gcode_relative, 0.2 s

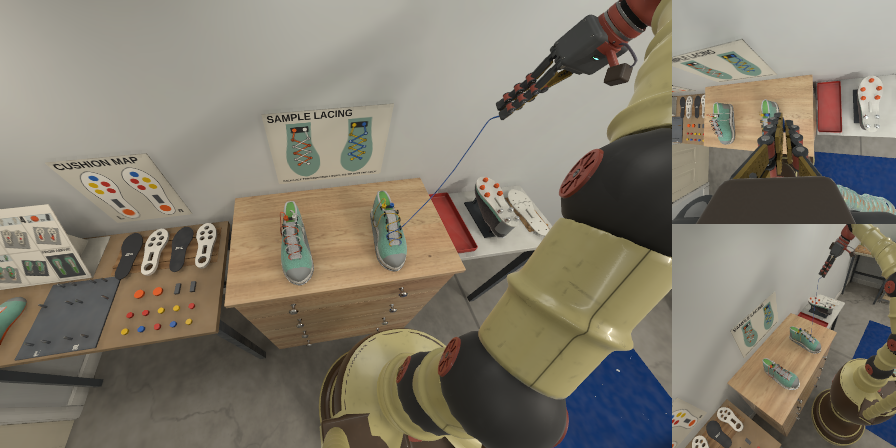R 525 -293 1419, 33 28 -90, 3 -96 -29, 3. Camera 44 184 1730, 57 -9 -82, -16 -99 0

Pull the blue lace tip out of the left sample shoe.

G91 G1 X7.1 Y12.8 Z-37.7 A-2.4 B-0.1 C-0.5 S0.0
